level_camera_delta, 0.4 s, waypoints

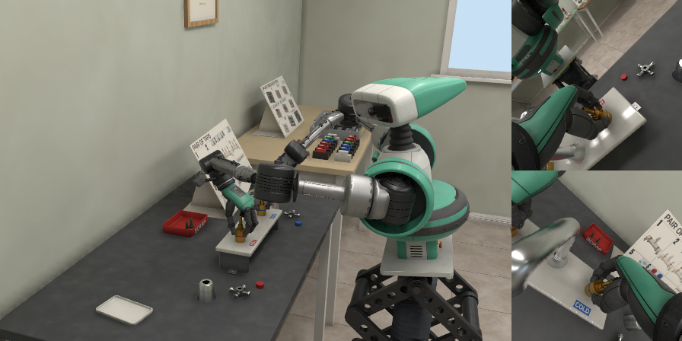R 37 708 1681, 0 100 -1, -97 0 25, 19, tips 7 31 123, 24 62 124, 7 68 125, -10 40 61, -21 40 55. L -31 707 1491, 1 100 1, -88 1 48, 17, tips 28 -33 123, 23 -67 126, 4 -62 124, -9 -40 60, -21 -40 54. Base. Camera 812, 1 33 94, 100 -2 0

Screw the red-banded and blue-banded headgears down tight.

R498498504501579500485t516525490i497493498m499483493r500501497l500501497 L497498496499539501484t486479492i499516495m502507497r500499497l500499497 B500500500
